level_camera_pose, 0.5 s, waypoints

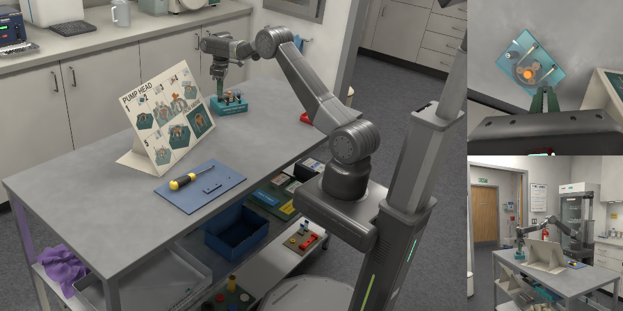R -12 806 1747, 0 100 0, -19 0 -98, 8. Base. Camera 901, 3 54 84, 100 -6 0
R497702687500600500481500402008 B500500500

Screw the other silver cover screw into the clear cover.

R497701687500600500402500482000
